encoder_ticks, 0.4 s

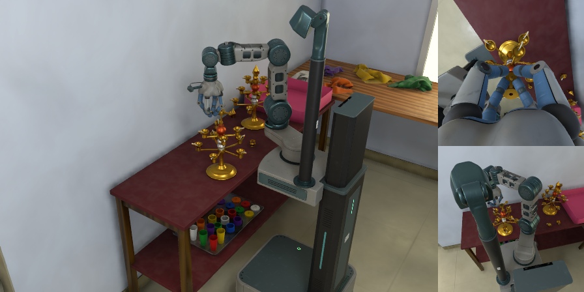R joints 23 -67 -4 103 4 82 111, 438 134 339, 0 -2 -100, 30 -95 2, 17, tips 0 -18 156, 19 0 157, 0 18 157, -17 0 157. Torso joints 594. Base. Camera -709 1617 1273, 51 -69 -51, -80 -60 0
2315,1290,1999,3223,2097,2978,3316,17,0,-18,156,19,0,157,0,18,157,-17,0,157,594,0,0,2048

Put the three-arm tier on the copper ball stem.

2362,1233,2029,3207,2094,2966,3329,2,0,6,142,-18,2,130,-2,-18,130,19,2,131,594,0,0,2048
